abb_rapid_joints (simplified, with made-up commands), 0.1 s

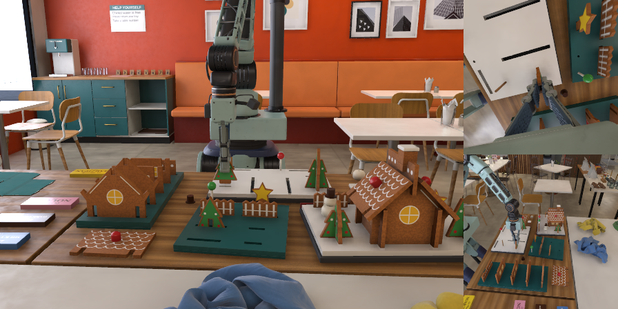R joints -9 25 -15 118 10 39 -102, 450 -27 88, 0 0 -100, 100 -2 0, 7. Torso joints 351. Base. Camera 1530 52 382, -97 -5 -24, -5 100 -1
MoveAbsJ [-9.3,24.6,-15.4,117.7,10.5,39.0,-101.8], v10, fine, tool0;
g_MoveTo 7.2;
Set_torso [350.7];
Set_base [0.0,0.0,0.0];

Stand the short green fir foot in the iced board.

MoveAbsJ [-9.4,24.5,-15.4,118.6,10.4,37.7,-101.8], v40, fine, tool0;
g_MoveTo 0.4;
Set_base [0.2,0.1,0.0];
